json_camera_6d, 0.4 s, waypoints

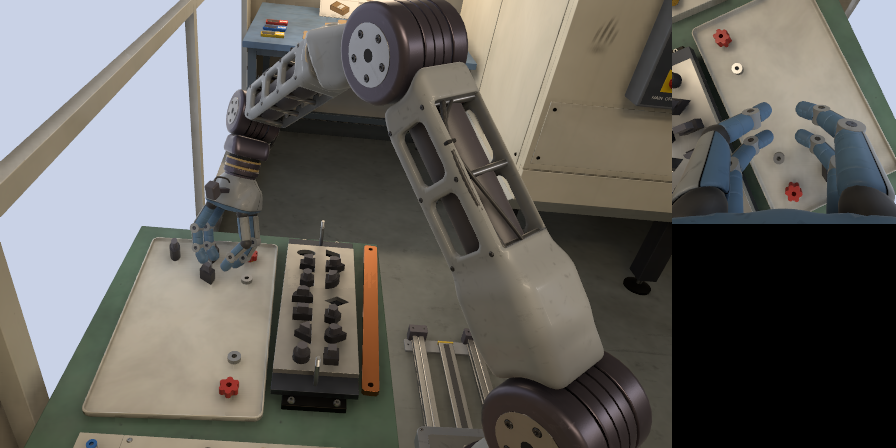R -202 59 939, -26 96 14, -92 -29 26, 26, tips 18 -21 147, 18 21 147, -18 21 146, -18 -21 147. Base. Camera 1518, 10 -82 -56
{"arm": {"position": [-0.202, 0.059, 0.939], "rotation": [-0.289, 0.061, -0.955, -0.922, -0.286, 0.260], "gripper": 0.026, "thumb": [0.018, -0.021, 0.147], "index": [0.018, 0.021, 0.147], "middle": [-0.018, 0.021, 0.146], "ring": [-0.018, -0.021, 0.147]}, "base": [0.000, 0.000, 0.000]}

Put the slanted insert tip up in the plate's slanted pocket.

{"arm": {"position": [-0.243, 0.051, 0.986], "rotation": [-0.156, 0.079, -0.985, -0.968, -0.210, 0.136], "gripper": 0.026, "thumb": [0.018, -0.021, 0.147], "index": [0.018, 0.022, 0.147], "middle": [-0.018, 0.021, 0.146], "ring": [-0.018, -0.021, 0.146]}, "base": [0.000, 0.000, 0.000]}
